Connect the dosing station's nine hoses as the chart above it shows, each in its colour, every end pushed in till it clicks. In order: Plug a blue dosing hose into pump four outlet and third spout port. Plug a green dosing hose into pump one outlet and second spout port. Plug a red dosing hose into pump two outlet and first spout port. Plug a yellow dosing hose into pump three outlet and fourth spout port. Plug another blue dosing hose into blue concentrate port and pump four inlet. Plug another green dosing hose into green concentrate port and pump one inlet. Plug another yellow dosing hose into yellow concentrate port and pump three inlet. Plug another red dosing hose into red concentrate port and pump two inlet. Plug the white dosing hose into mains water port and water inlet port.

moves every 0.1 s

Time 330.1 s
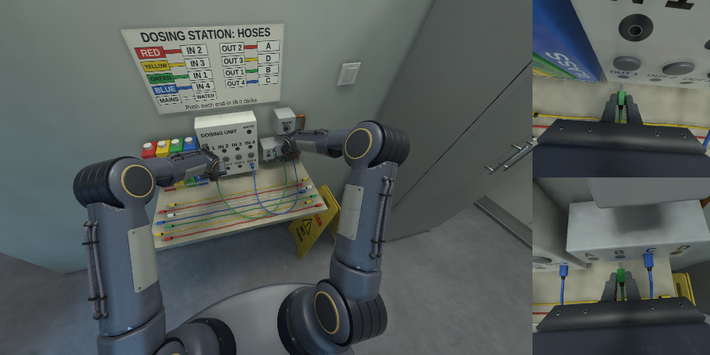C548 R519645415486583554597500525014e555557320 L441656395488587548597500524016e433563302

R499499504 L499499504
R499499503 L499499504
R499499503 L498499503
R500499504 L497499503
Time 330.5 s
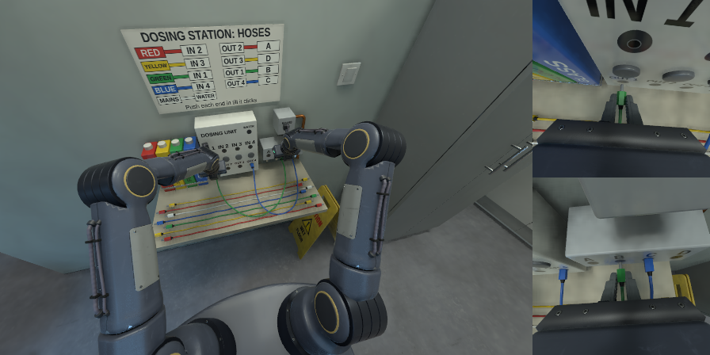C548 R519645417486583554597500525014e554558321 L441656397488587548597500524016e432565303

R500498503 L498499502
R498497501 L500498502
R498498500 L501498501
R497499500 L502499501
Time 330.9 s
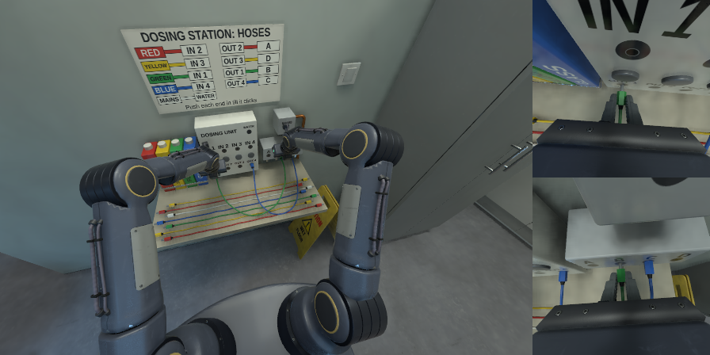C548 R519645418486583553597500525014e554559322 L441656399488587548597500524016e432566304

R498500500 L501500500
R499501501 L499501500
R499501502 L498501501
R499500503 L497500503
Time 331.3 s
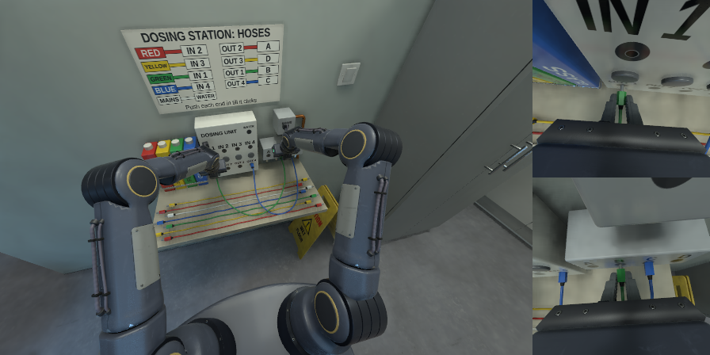C547 R518645418486583554597500525014e554559323 L441656399488587548597500524016e432566305

R498499505 L497500505
R498499506 L498500505
R497500506501500500500 L498500506
R497500507 L498500506
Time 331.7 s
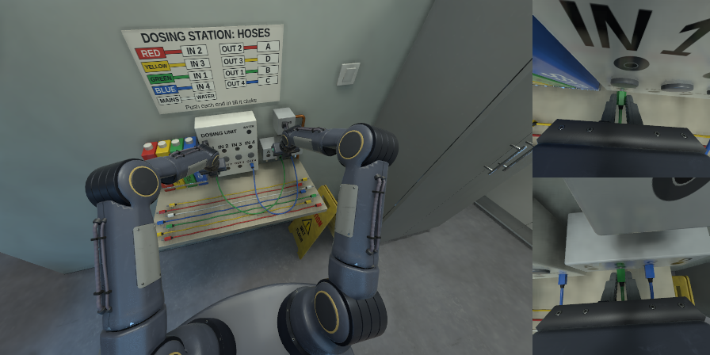C547 R518645420486584553597500525014e553560325 L440656402488587547597500524016e432568306

R497500509 L497500508
R497500509 L497500509
R497500508 L497500508
hold
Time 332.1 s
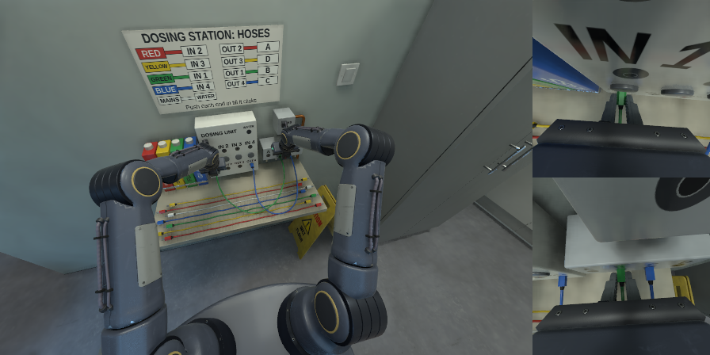C547 R517645422487584552597500525014e553562327 L440656403488588547597500524016e431569308

hold
R498500507 L498500505
R498500506502499500514 L498500504501500500515
R498500504 L499500503501500500512
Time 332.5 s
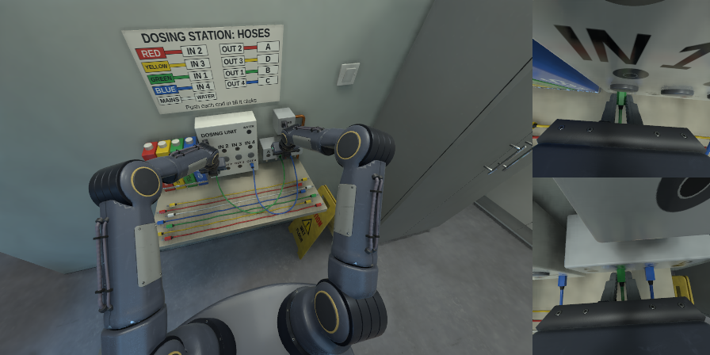C547 R518645421487584552597500525014e553562326 L440656403488588547597500524016e431569308

R499500502 L499500501
R499498500 L500499499
R500495497502500501500 L500496496
R502489489501502501500 L502488489501498500500
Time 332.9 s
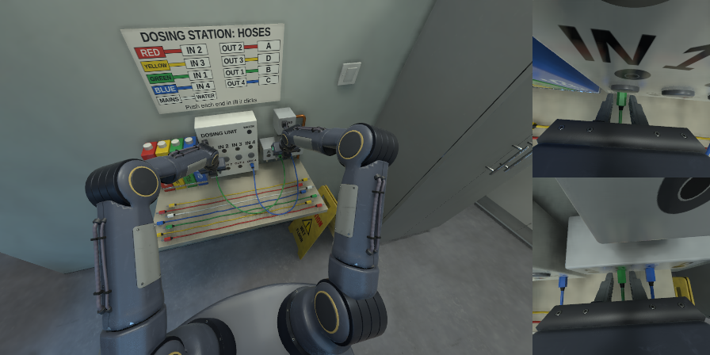C548 R518644419486583553597500525028e553560323 L440655401488587547597500524028e432568305

R504481483501505500500 L504481483501495500500
R507479478500509500500 L503478478500492500500e506481486
R511480477500512500497 L500479475500488500500e507480484
R517484479499516500500e497483481 L494484475500485500500
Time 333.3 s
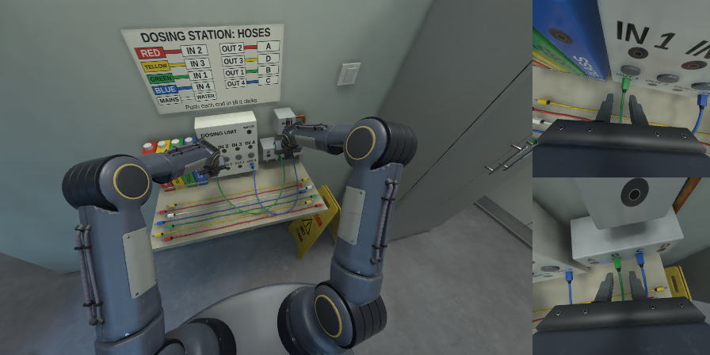C547 R522636411494583555599500510026e552552315 L441647392482587546592499538028e434559299

R524491483499518500500e497488485 L487490477500484500500
R532498488499519501495 L479497479500484500500
R536503491499519501491 L474501480500484500500
R539505492499520500500 L471503481499484501500
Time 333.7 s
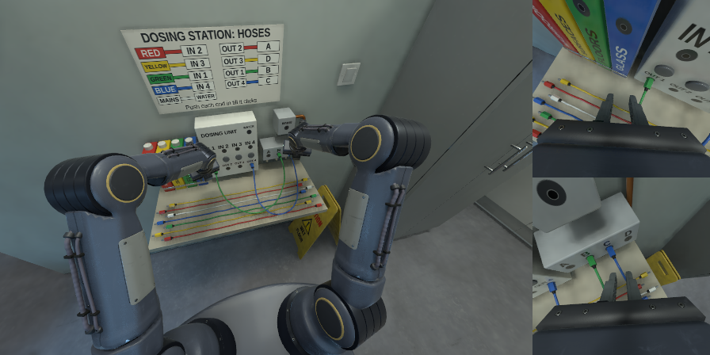C547 R536635407509584554598502482016e551548310 L431646384471587540581499559028e436554294

R538505492499520500495 L471503481499484501500
R538505492499519500500 L471503481500484500500
R539506492499519500497 L470503481500484500500
R538506492499519500500 L471503481500485500500
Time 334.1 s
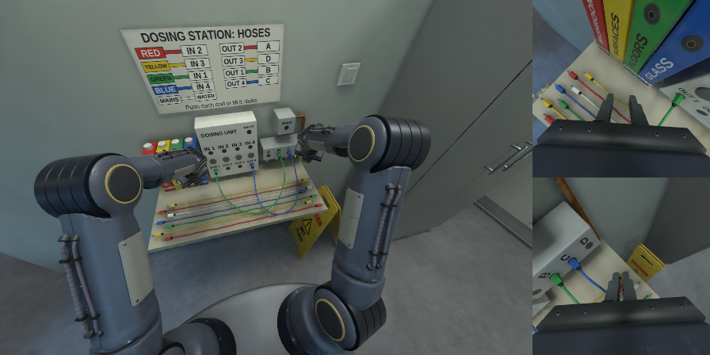C547 R550638404522585549590502457006e550547309 L420647377463587533567500575028e436553292

R538506492499519500494 L471503481500484500497
R535509493499519500500 L471503480500484500500
R529514496500519500500 L471503481500484500500
R521522499500519500500 L471503481500484501500
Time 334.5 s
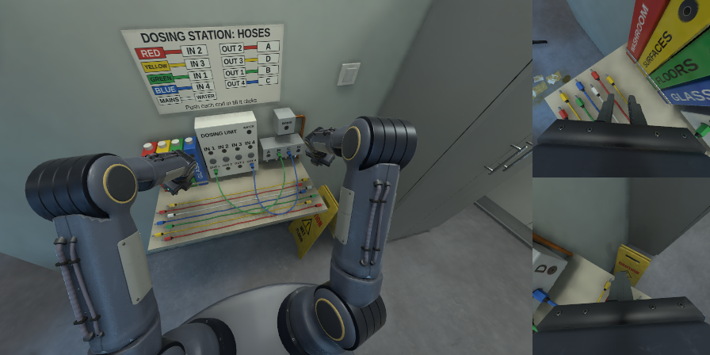C547 R566644401535585538572501431000e549549312 L406649368456587522544500590025e435552291

R513528502499519500500 L472504481500485501500
R508533504499519500500 L473504481500485500500
R504536504499519501500 L472504481500484500500
R500536504500518501500 L475506483500484500500
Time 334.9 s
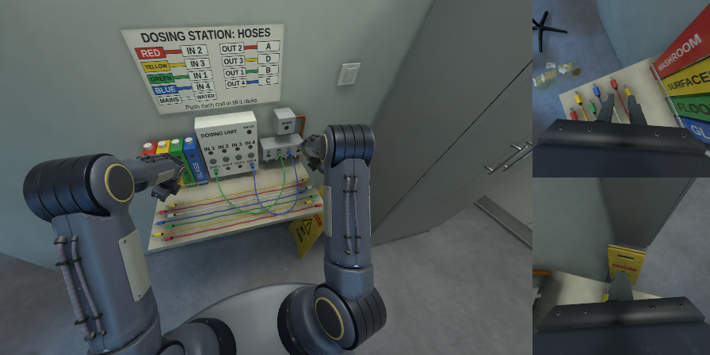C547 R570659403544586525549501413000e542559324 L394651360452587511522500598025e433553292

R497534503500518500500 L478510486500484500500
R489528499500517500500 L482516492500485500500
R480522496500514500500 L487521497500485500500e496520519
R470513493500510500500 L490524499500485501500e496523522
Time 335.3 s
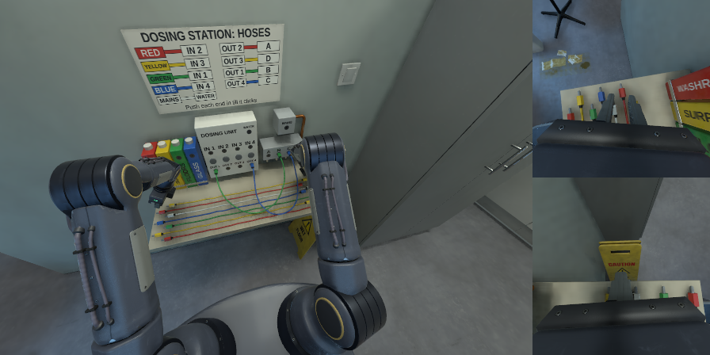C548 R565669403548586515530500404000e534570332 L387657358451587501502500600025e432558297

R463507490500506500524 L491525500500484501500e498525523
R464502490500503500500 L492523501500486500500
R472501491 L494520501500488500500
R481500494 L496514500501492500500
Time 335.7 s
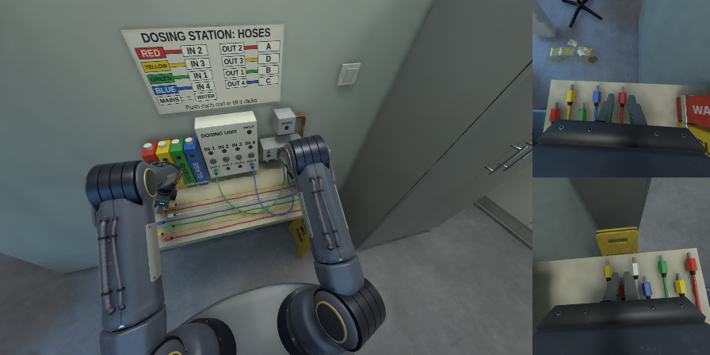C548 R550672400549586512523500403016e525572331 L384669358451587489479500598025e431568305

R488500496 L498508500501495500500
L498503500
hold
L500499499
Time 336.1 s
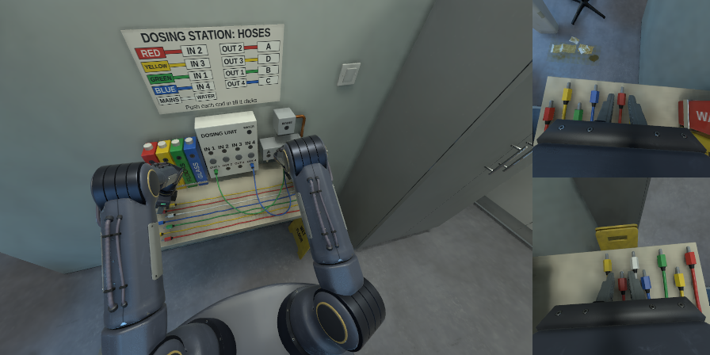C548 R548672399549586512524500403024e524572331 L383670359451587488476500597025e431570307

hold
hold
hold
R499504499 L500504499
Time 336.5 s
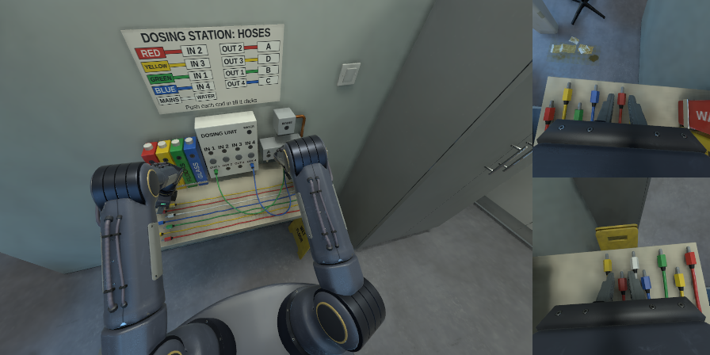C548 R548672399549586512524500403024e524572331 L383670359451587489476500597025e431570307

R498509499 L500509500500501500500
R496511498 L500513500
R493509497 L500513500500501500500
R492505496 L500510499500501500500
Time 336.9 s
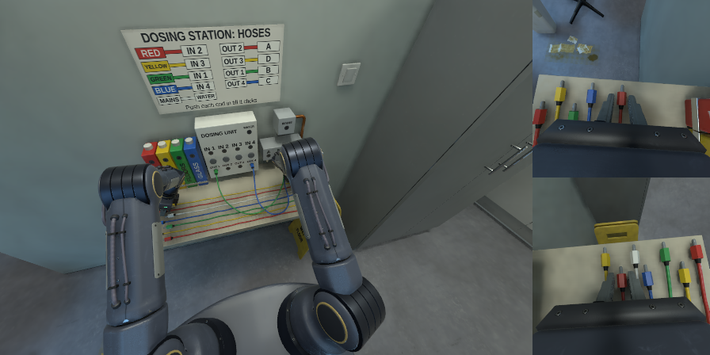C548 R546677398549586512524500403024e522574332 L383676359451587489478500597025e431573309

R493501497 L500506499
R496500498 L500503499
hold
hold
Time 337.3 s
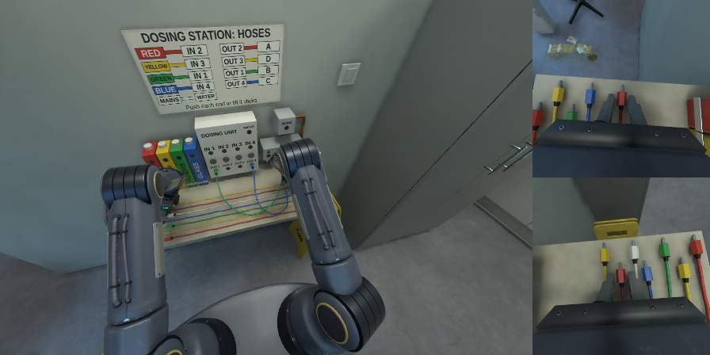C547 R544677398549586512524500403024e521575332 L383677359451587489478500598025e431574310

R500499500500500500476 L500501499500500500475
hold
hold
hold
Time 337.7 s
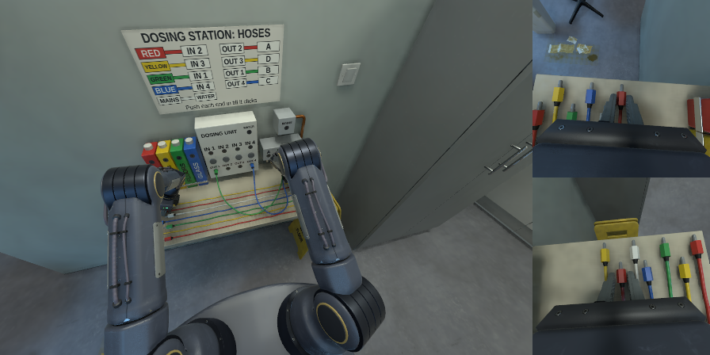C547 R544677398549586512524500403017e521575332 L383677359451587489478500598016e431574310

R500500499
Re504501502
hold
hold
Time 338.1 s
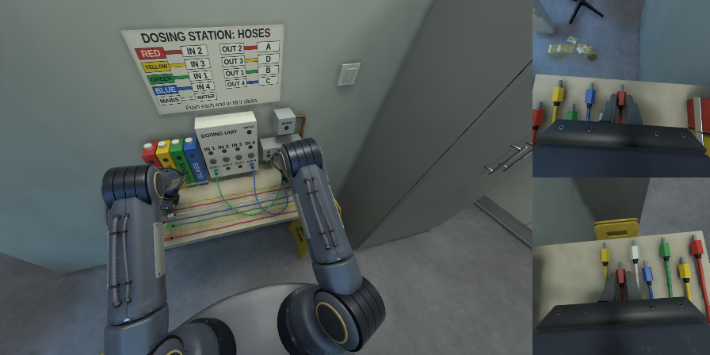C547 R544677398549586512524500403016e522574332 L383677359451587489478500598016e431574310

hold
R500496498 L500498499
R499492498500499500500 L501493498500501500500
R499482496500497500500 L503482496500503500500
